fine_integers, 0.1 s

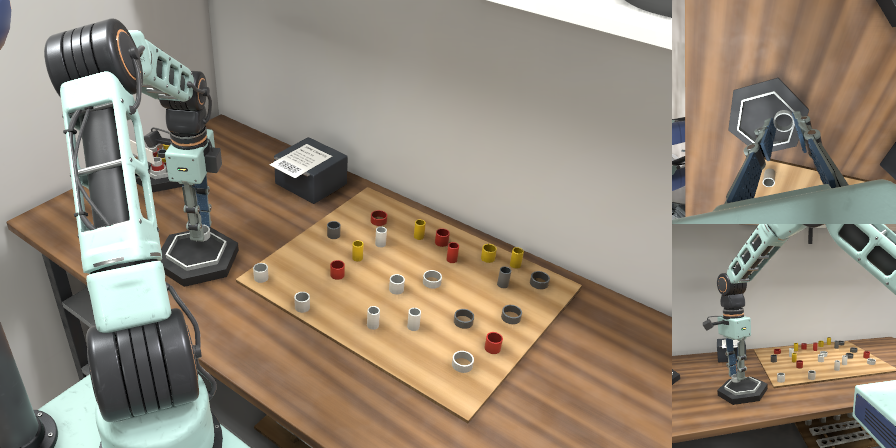R 430 395 65, 0 0 -100, 86 51 0, 33. Base. Camera -261 -518 907, 61 51 -60, 65 -76 1
43013,39501,6486,15470,27338,-29,3301,0,0,0

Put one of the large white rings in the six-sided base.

43012,39500,5686,15470,27309,10,2910,-1,-11,-1
